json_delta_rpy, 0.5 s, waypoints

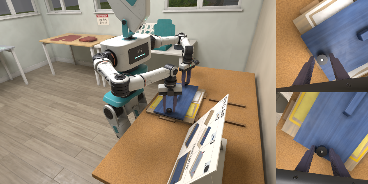R 424 -85 56, 0 -1 -100, 82 57 0, 46. L 355 282 55, 0 0 -100, -20 -98 0, 48. Base. Camera 835 -829 679, -57 65 -50, 77 63 -6

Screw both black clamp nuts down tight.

{"right": {"position": {"x": -0.4, "y": -0.2, "z": 0.0}, "rotation": {"roll": 0.0, "pitch": 0.0, "yaw": -8.7}, "grip": 0.00}, "left": {"position": {"x": -0.1, "y": -0.1, "z": 0.0}, "rotation": {"roll": 0.0, "pitch": 0.0, "yaw": -7.5}, "grip": 0.17}}
